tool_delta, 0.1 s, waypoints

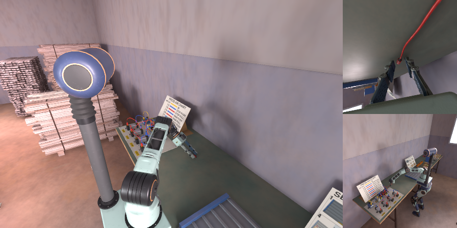R 154 795 952, 67 64 -37, 49 0 87, 35. Base. Camera 818, -1 43 90, 100 2 0

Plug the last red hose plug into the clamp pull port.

R503500501500501500490 B500500500
